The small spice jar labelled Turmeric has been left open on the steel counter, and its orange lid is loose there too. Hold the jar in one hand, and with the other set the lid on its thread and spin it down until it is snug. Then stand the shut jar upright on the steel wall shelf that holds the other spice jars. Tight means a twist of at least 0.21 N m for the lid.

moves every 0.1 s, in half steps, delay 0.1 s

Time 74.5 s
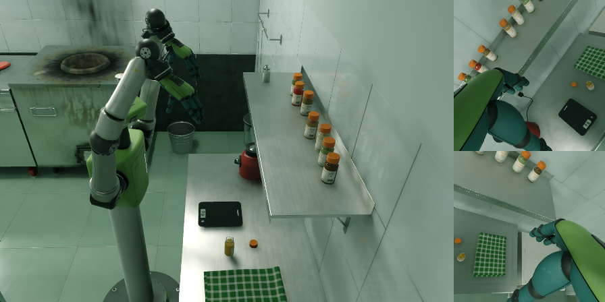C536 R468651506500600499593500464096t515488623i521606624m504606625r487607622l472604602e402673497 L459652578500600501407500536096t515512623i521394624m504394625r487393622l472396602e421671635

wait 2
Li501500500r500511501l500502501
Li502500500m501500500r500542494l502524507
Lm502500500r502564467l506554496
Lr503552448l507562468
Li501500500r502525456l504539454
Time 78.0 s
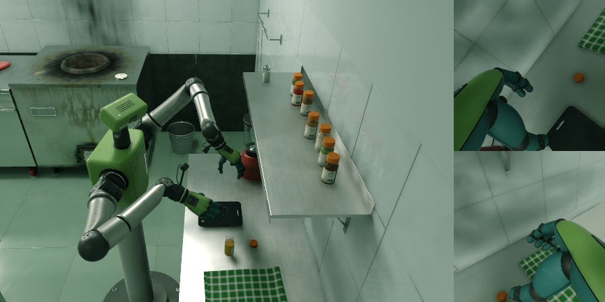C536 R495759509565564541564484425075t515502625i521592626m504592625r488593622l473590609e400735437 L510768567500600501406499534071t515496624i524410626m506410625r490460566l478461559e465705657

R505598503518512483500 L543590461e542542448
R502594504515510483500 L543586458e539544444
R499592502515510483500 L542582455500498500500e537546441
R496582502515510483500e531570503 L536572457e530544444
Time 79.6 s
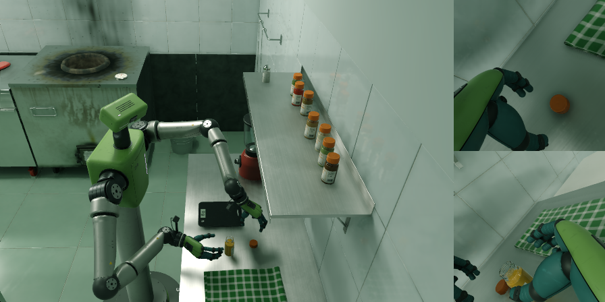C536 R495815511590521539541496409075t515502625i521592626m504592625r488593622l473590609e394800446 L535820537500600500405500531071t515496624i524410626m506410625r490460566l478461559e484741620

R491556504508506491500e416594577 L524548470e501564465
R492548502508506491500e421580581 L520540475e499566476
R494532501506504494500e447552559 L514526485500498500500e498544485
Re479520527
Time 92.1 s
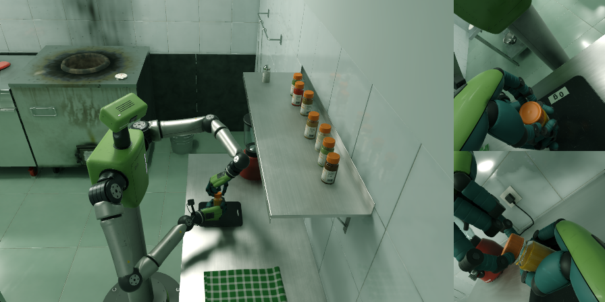C536 R496809574522514597597495478008t513533621i522559624m505554622r488560620l473588610e411818466 L495799572500600495600500505030t512477624i522433625m505431624r490457556l478458551e484748646

R499498497499492502500 L498502503502516497500
R500498496498488503500 L499502502503526492500t503466488
R503500495498486503500t506521492i501483494m500499500r500499500 L499502502505532489500
R501498494500486504500 L498502503505534489500e502484478
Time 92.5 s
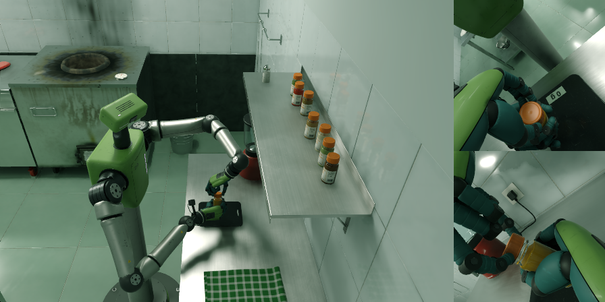C536 R496809574518514597598496483006t513535621i518558623m505553621r488559620l473588610e414815463 L495799572503600495600497494030t513478624i522433625m505432623r490457556l478458551e485747644

R501498494499486506500 L498502503505534489500
R501496494499484506500 L498502503506536487500m501517495
R503496492499484506500 L498504503506536487500e499482483
R503496492497484505500 L498504503506534487500e496466483
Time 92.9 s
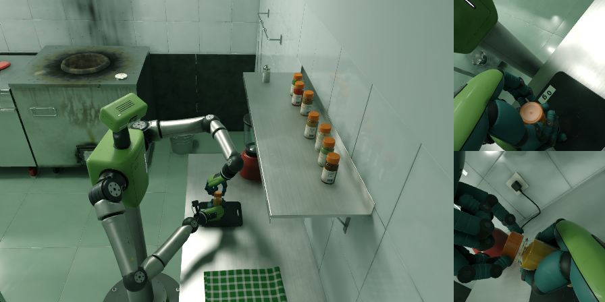C536 R495809574506515599600500494002t515537620i519555622m505553621r488559620l472589609e419806459 L495799572510599495594489468030t515478624i522433625m505433623r490457556l478458551e485745640

R504496493497484505500 L499504506506534487500e495464485
R504496493500486504500 L500504504506532490500t496464487m501515495e496478488
R504496493500490504500t503517494i501487495m500497500r500499500l499499500 L498504503505526492500e499490490
R505496492498492503500i501488496l500499500 L497504505503518495500e499496494
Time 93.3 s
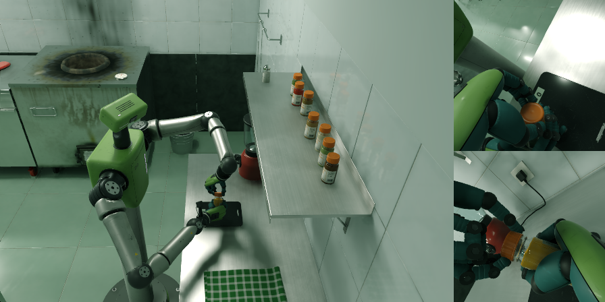C536 R495809574495516599600503504000t515539619i519552622m505553621r488559620l472588609e426796455 L495799572518598494582482446030t518479624i522433625m506434623r490457556l478458551e484738637

Rt503517494m500497500 Lt495464487i499514495m500514495
Rt503518493i501488495m500498499r500499500l501499500
Ri501487495m500498500
Rl500499500 Lt494463487m500512496
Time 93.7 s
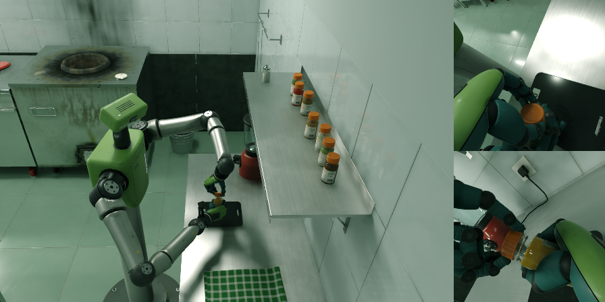C536 R495809574492516598600505508000t515540620i519552622m505550621r488558620l472587610e428793455 L495799572520598492577479440030t518480624i522434625m506435623r490457556l478458551e484737637

R504496493t502509497i499493498m500499500 L497506505
Rt499500500i497500500m500501500l500501500
Rt500499500i497501500m500502500r500502500l500502500
Rt500499500i499501500m500503500r500503500l501500500
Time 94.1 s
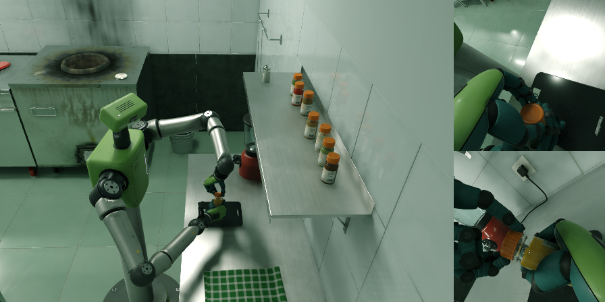C536 R495810574492516598600505507000t514538621i520552623m505549622r488557620l473586610e428793455 L495799572521598492578479440030t517480624i523434625m506434623r490457556l478458551e484737637

Rt501501499i500502499m500503500r500504500l500502499
Rt501501499i500502499m500503500r500503500l500503499
Rt502492501i501513501m500513502r500510501l499509497 Li499512496m499515494
Rt502482502i501521502m500519503r500515501l499512495 L496502502
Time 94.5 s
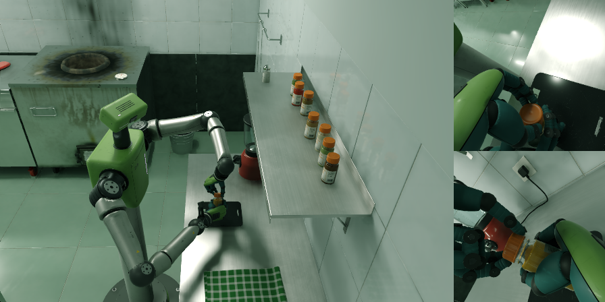C536 R495809574492516598600505508007t513532621i519556622m505552622r488561620l473589609e428792455 L495799572520598493577479440030t511479624i523434625m507432625r490457556l478458551e484738637

Rt503473502i502530501m500524503r500519501l500512495 Lt505465488m499518492
R502500497t503469500i501523501m500523502r500514501l500509495 Lt509466488m499520491
Rt501484501i501511501m499516501r499513500
Rt499499500 Lt511466489
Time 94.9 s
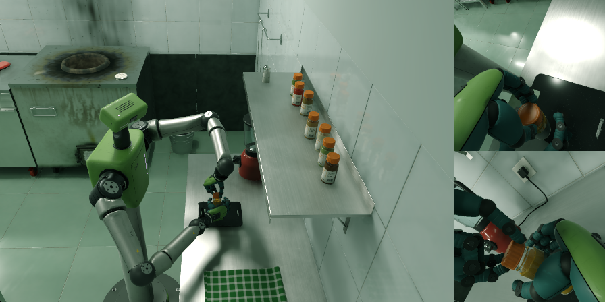C536 R495809573492517598600505508060t516506624i521585625m505578625r488580621l472602603e428791454 L495800573520598494577480440029t506477623i524435625m507430626r490457556l478458551e484738637

Rt498508501
Rm500501500l499502499 Lt509469490i498511497m500519492
Rm500501500 Lt507476494i498508498m500516494
Rl499500500
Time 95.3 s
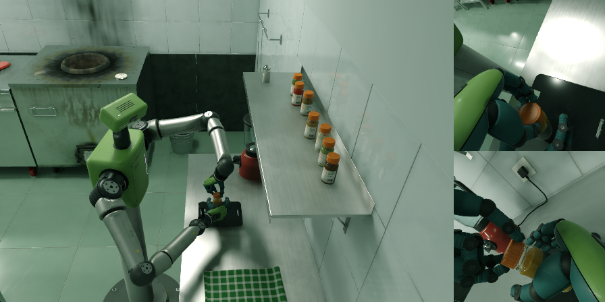C536 R495809573491517598600505508066t515506624i521587625m504586625r487587621l473601604e428791454 L495800573520598494577481440030t511477624i524434625m506431625r490457556l478458551e484738637

Lt505475493m499515494
Rl500498501
Rl500499501
R500500500498500499500l500498501
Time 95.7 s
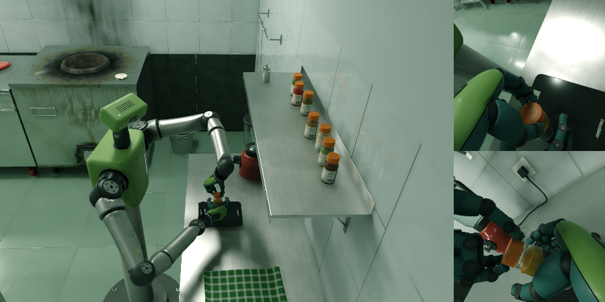C536 R495809573491517598600505508065t515506625i521587625m504587625r487587621l472599605e428791454 L495800573520598494577481440031t514478624i523433625m506431625r490457556l478458551e484738637

R499498497496500500500l500498501
R500498496493500500500l500497501
R500496496491500499500l500497501
R500496496488500500500l500497501
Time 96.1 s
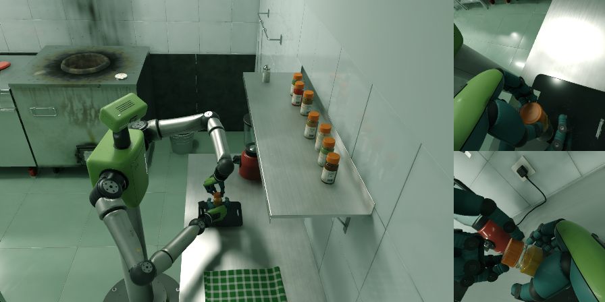C536 R495809573492520598600505508065t515506625i521587625m504587625r487587621l472596606e429789453 L495800573520598494577481440031t514478624i523433625m506431625r490457556l478458551e484738637

R500494493484498499500l500496502
R501494491479498499500l500496502
R501492491477500500500l500496502
R499492490477500500500
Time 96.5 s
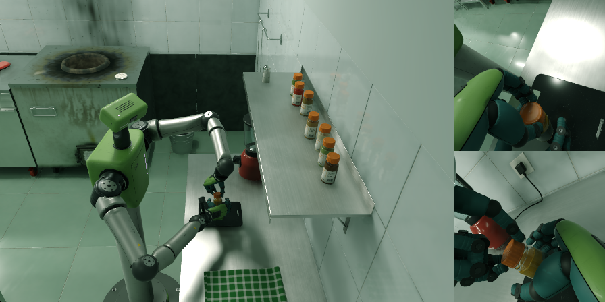C536 R495808571491531595600505508065t515506625i521587626m504587625r487587621l472592608e433778452 L495800573520598494577481440031t514478624i523433625m506431625r490457556l478458551e484738637

R499492490475498499500
R501492491475498499500
R501492494477498500500e522420509
R500494493479498499500e519430512
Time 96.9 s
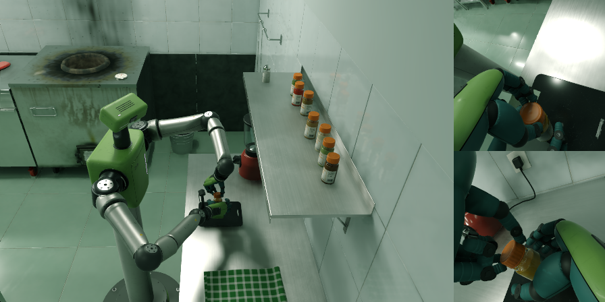C536 R495808569491548587600506507065t515507625i521587626m504587625r487587621l472590609e437763452 L495800573520598494577481440031t514478624i523433625m506431625r490457556l478458551e484738637

R499496494484498499500e513446510
R500498496488500500500 Lt504475493
R501498498493500500500
hold
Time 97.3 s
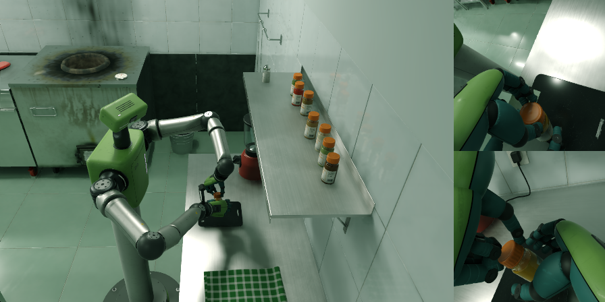C536 R495807567491558581600506507065t515507625i521587626m504587625r487587621l472590609e440751454 L495800573520598494577481440031t515478624i523433625m506431625r490457556l478458551e484738637

R500500500
hold
hold
R499504502508498495500t500504500i500495500m500495500r500494500l500496500
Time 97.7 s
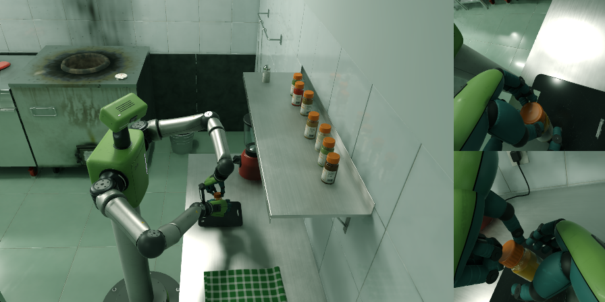C536 R495807567490559580600507507065t515507625i521587626m504587625r487587621l472590609e440750454 L495800573520598494577481440031t516478624i523433625m506432625r490457556l478458551e484738637

R497510501515494491500
R497510498518494490500t500504500m500495500l500496500
R498508499514496492500t500504500i500495500m500495500r500495500l500496500
R498506499510498495500t500504500i500495500m500495500r500495500l500495500
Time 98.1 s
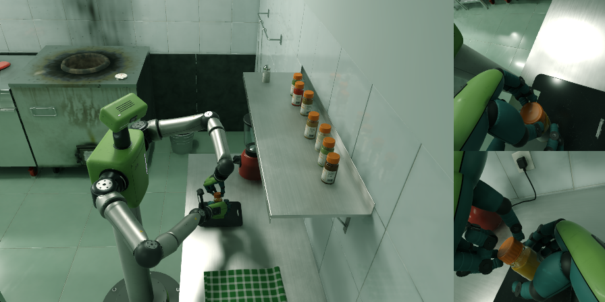C536 R495808568491551585599500511056t515510625i521582626m504582626r487582621l472585609e437760452 L495800573520598494577481440031t516478624i523433625m506432625r490457556l478458551e484738637

Rt500504500i500495500m500495500r500495500l500495500
R500502500t500504500i500495500m500495500r500495500l500496500
Rt500504500i500495500m500495500r500495500l500495500
Rt500504500i500494500m500494500r500495500l500495500
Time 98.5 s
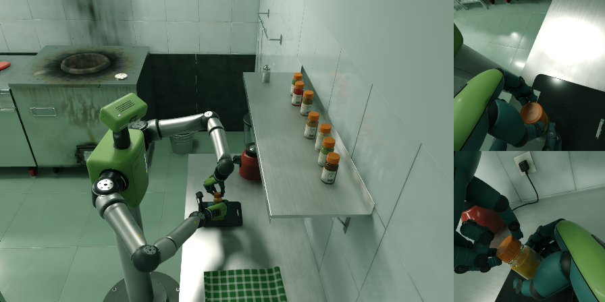C536 R495809568491549587599498512046t515515625i521576626m504576626r487575621l472579609e435766451 L495800573520598494577481440031t516478624i523433625m506432625r490457556l478458551e484738637

Rt500504500i500500499m500499500r500495500l500495500
Rt500505500i500501500m500501500r500496500l500495500 Lt501473492i498511497m500515493
Rt500505500r500496500l500495500 Lt502470490i498512496m500517492
Rt500501499m500498499r501500500l500497500 Lt501471491i498511497m500516493
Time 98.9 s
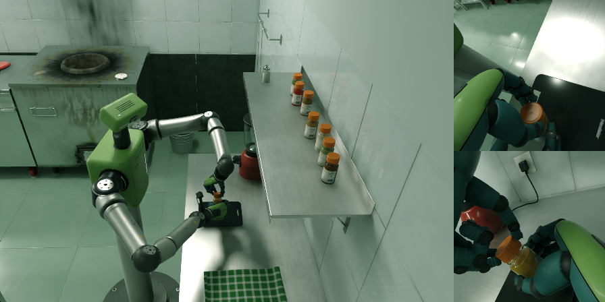C536 R495809568491549587599498512041t515519625i521575625m504574626r487571622l472572609e435766451 L495800573519598494577481440030t516478624i523433625m506432625r490457556l478458551e484738637

Rt501514497i500493499m500494499r501498500 Lt501475493i499509498m500514494
Rt502526493i499486497m500491498r501496499
Rt503535488i499481495m501489497r500495499
Rr500494499
Rt503534488i500481495m501488496l500498500
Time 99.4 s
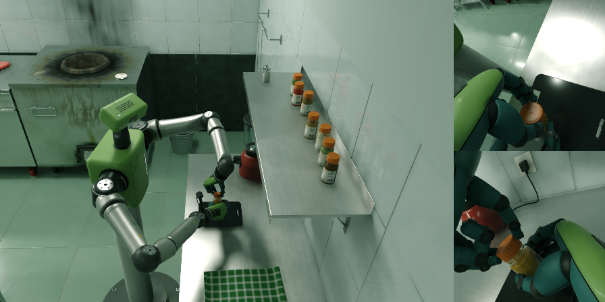C536 R495809568491549587599498512036t515522624i521573625m504573625r488571622l472570609e435766451 L495800573520598494577481440031t515478624i523433625m507432624r490457556l478458551e484738637

L500500500501502498500
L500500500500514493500
Rm500488497 L499500502500526488500
L499500502501532487500
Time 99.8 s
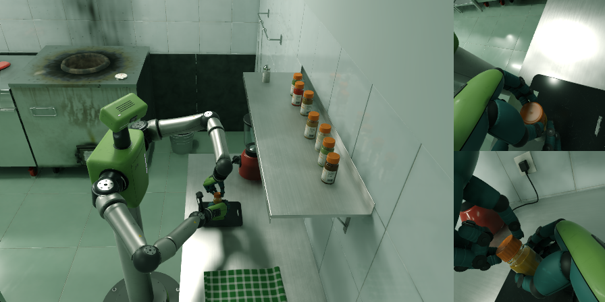C536 R495809568491549587599497511036t516522624i521573625m504572625r487570622l472569609e435766451 L495800573522597493572478434031t516479624i523433625m507432624r490457556l478458551e484737637

L499500502501530487500t500470491i498511497m499515494
L499500502499518490500t499467489i498513497m499516494
Lt498464487i498514496m499516494
Rt501535488m501489497
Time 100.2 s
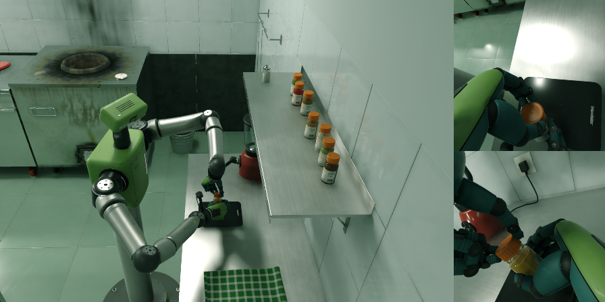C536 R495809568492549587599497511036t517522624i521573625m504572625r488570621l472569609e435766451 L495800573528595489559474423030t519479625i523433625m506434623r490457556l478458551e483736637

L501498498500502500500t497464487
hold
hold
L499500502500512493500t496464487
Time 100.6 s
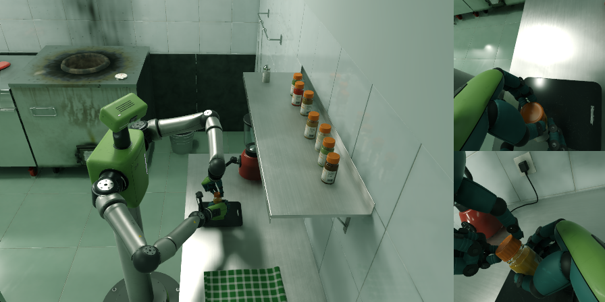C536 R495809568492549587599497511036t517522624i521573625m504572625r488570621l472569609e435766451 L495800573527596489559475423030t519478625i523433625m506433623r490457556l478458551e483736637

Rt500535487i499482496 L499500502499522490500e495486504
L499500502499522490500t495465487
L501500503501518491500
L500500500501512494500
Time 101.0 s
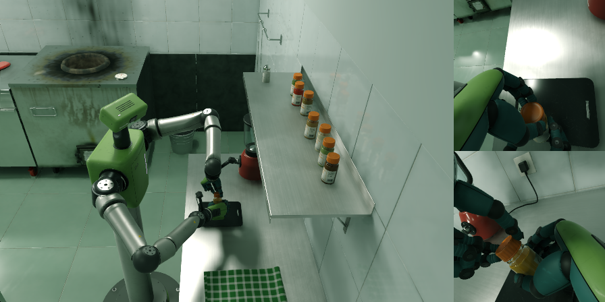C536 R495809568492549587599497511035t517521624i521572625m504571625r487570621l472569609e435766451 L495800573531594485547472416030t519478625i523433625m505434623r490457556l478458551e483734637

Lt494465487i499514496
L500498500498502499500
Lt493465487
L499500502499504497500
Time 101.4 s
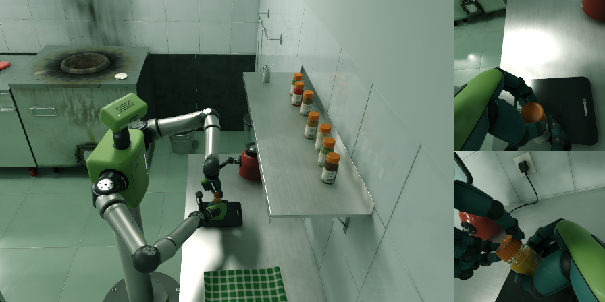C536 R495809568492549587599497511035t517522624i521572625m504571625r487570621l472569609e435766451 L495799573532594484544471415030t519478625i523434625m505434623r490457556l478458551e483734638

L499500502501514494500t492465487
Rt499535487i500484496m500490497 L499500502501524491500
L499500502501518491500
L499500502500508496500
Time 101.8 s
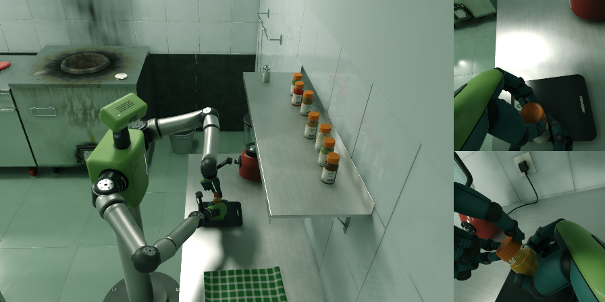C536 R495809568492549587599497511035t516522624i521572625m504571625r487570621l472569609e435767451 L495800573534592481534469411030t519479625i523434625m505434623r490457556l478458551e483733638

Lt491464487i499513496
hold
L500498500500500500500t497474492i499510497m500512496
L500498500500492504500t497490498i499503499m500504499
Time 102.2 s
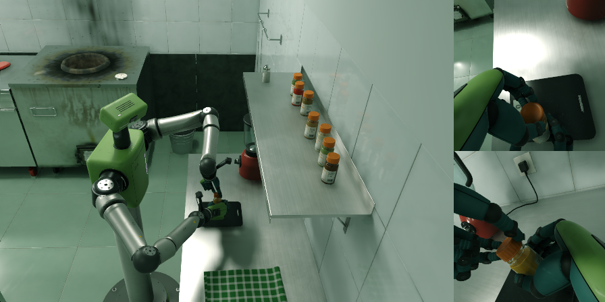C536 R495809568492549587599497511035t516521624i521572625m504571625r487570621l472569609e435767451 L495800573534592481533469411030t518479625i524434625m505434623r490457556l478458551e483733639

L500500500500482507500t500501500i499499500m500499500
L500500500500482507500t500501500i500498500
L500498500500484507500t500501500i500498500m500498500
L500498500500488504500t500501499i500497500m500498500
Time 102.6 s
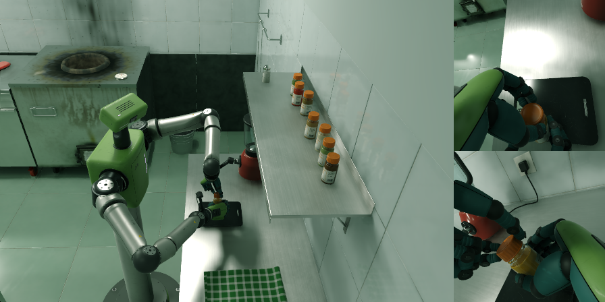C536 R495809568491549587599497511035t515522624i521572625m504571625r487571622l472569609e435766451 L495799573531594485545471416034t518482625i523432625m505432623r490457556l478458551e483734638

Lt500504499i500493500m500494500r500501501l500501501
Rt500534488r501493498 L501496503500498500500t498508499i500488500m501487501r500501502l500500503
L499490506t497513500i500484500m501482502r500502506l500501504e495486504
L495472508499496502500i500485500m501484501r500501504l501502506e490464505
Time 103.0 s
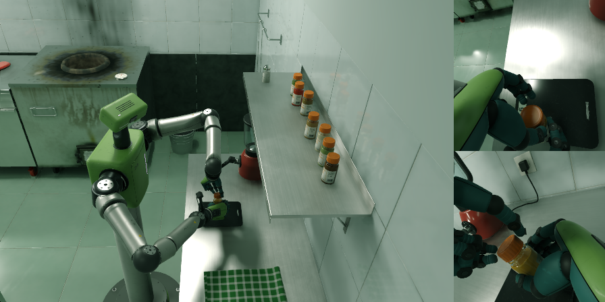C536 R495809568491549587599498512035t515522624i521572625m504572625r488571622l472569609e435766451 L495798573531594486550472418055t517490624i523420625m506420625r490458558l478459553e483734638

L490456515501492503500m501491501r500501506e484450511
L487450532501484503500r500501505l501500502e482458529
L486456553501478506500l501500502e482468548
L487472574503472507500e475462562
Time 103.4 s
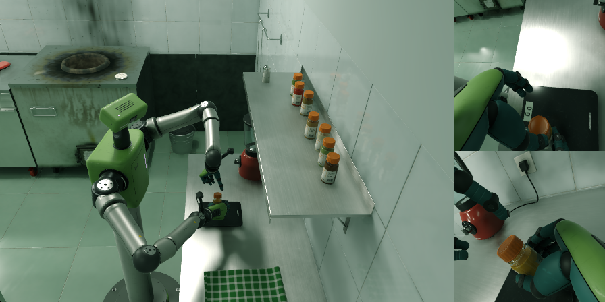C536 R495809567491549587599498512035t515522624i521572625m504572625r488571622l472569609e435766451 L493790579530595489557473422070t515496624i523411625m506411625r490460564l478460558e480726641

R500496500 L487490589503468507500t500499500r500500501e472474575
R503478499503504499500 L488502594503468507500l500501501e474494583
R506458499506508499500 L489508592503470507500e476508580
R508440498507512497500 L491508582503472507500e476512572
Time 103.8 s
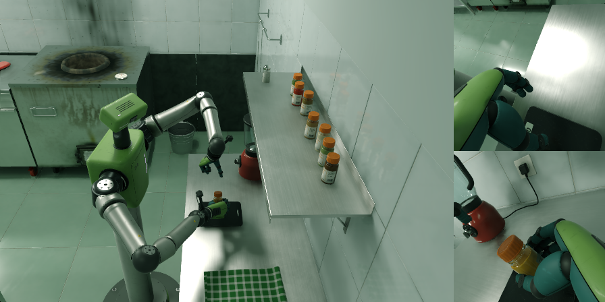C536 R495806568493547588599497510035t515522624i521572625m504572625r488571622l472569609e435765450 L490788598527596497574477437070t515496624i523411625m506411625r490460566l479461559e475721657

R511422497509516496500 L491510575501474506500e475512567
R514410497510520495500 L494510567501478506500
R514402497512522496500e496486495 L495508558502482504500
R515396498512522496500 L495506549502484504500
